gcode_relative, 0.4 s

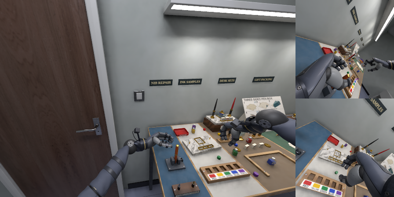R 471 -493 200, 1 1 -100, 99 -15 0, 24, tips 15 27 125, 23 67 125, 6 66 125, -10 40 66, -21 39 59. L 551 -220 162, -50 -86 -7, -87 50 1, 38, tips 15 -20 124, 21 -73 125, 4 -73 125, -12 -74 122, -28 -76 109. Base. Camera 142 -17 592, 92 -17 -36, -18 -98 0

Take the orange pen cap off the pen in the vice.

T1 G91 G1 X0.0 Y0.0 Z0.0 A0.0 B0.0 C0.0 S24.5
T2 G91 G1 X-15.2 Y-25.7 Z-23.0 A-0.8 B0.3 C-0.3 S38.2
